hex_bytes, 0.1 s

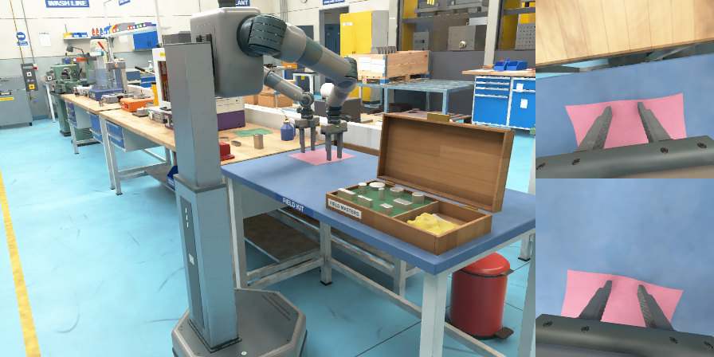R 292 548 2070, 0 100 0, -84 0 -55, 55. L 182 549 2251, 0 100 0, 84 0 54, 55. Base. Camera 566, -2 30 96, 100 5 0

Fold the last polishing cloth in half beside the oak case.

80080080C80080080091A80180280F80080080091B800800800
